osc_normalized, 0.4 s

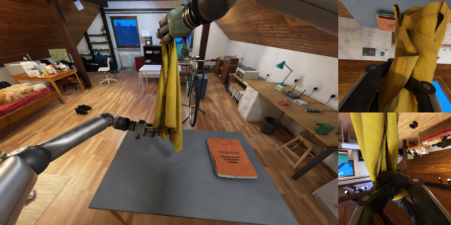R 685 48 849, 78 55 -31, -58 82 -1, 0, tips 0 2 141, 23 -15 138, 0 18 150, -23 -9 140. L 655 92 361, 13 -93 -34, 99 13 1, 0, tips 0 4 142, 23 14 139, 0 -12 150, -23 12 140. Base. Head 3 35. Camera 145 6 863, 82 4 -58, 5 -100 0

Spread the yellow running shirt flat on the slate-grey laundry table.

[-0.006, -0.047, -0.033, -0.008, 0.024, 0.014, 1.00, 0.000, 0.000, 0.000, 0.000, 0.000, 0.000, 0.000, 0.000, 0.000, 0.000, 0.000, 0.000, 0.002, 0.060, 0.033, 0.020, 0.002, 0.006, 1.00, 0.000, 0.000, 0.000, 0.000, 0.000, 0.000, 0.000, 0.000, 0.000, 0.000, 0.000, 0.000, 0.000, 0.000, 0.000, 0.000, 0.000]
